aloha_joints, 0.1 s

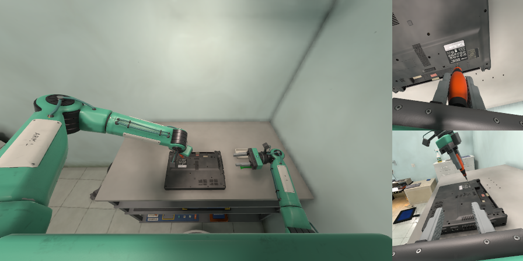R joints 10 18 5 79 -80 99 -90, 526 -228 119, 0 99 -12, 100 1 0, 50. L joints 89 25 -117 109 60 -66 70, 546 78 145, 29 2 -96, 40 91 14, 26. Torso joints 767. Base. Head 0 46. Camera 136 0 759, 69 0 -72, 0 -100 0
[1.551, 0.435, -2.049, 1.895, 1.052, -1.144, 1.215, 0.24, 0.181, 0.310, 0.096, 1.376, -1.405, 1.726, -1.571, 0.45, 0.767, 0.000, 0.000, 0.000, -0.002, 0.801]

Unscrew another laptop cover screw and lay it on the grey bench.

[1.624, 0.470, -2.168, 1.869, 0.972, -1.036, 0.778, 0.00, 0.181, 0.309, 0.095, 1.375, -1.406, 1.726, -1.572, 0.45, 0.768, 0.000, 0.000, 0.000, -0.001, 0.801]
